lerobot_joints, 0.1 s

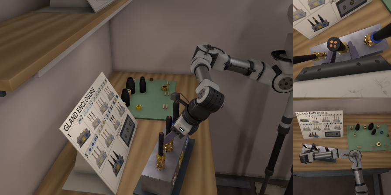R joints -7 106 -90 95 -107 102 110, 669 408 141, 56 -12 -82, -21 -98 0, 38. Torso joints 626. Base. Camera 563 1127 708, 22 -84 -49, -97 -24 -1
{"j1.pos": -6.5, "j2.pos": 105.8, "j3.pos": -90.4, "j4.pos": 94.9, "j5.pos": -107.1, "j6.pos": 101.5, "j7.pos": 110.2, "grip.pos": 34, "t1.pos": 626.4, "forward.pos": 0.0, "left.pos": 0.0, "turn_left.pos": 0.0}

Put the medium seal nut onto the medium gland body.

{"j1.pos": -7.2, "j2.pos": 105.4, "j3.pos": -90.7, "j4.pos": 93.9, "j5.pos": -106.9, "j6.pos": 101.8, "j7.pos": 111.5, "grip.pos": 1, "t1.pos": 626.1, "forward.pos": 0.0, "left.pos": 0.0, "turn_left.pos": 0.0}
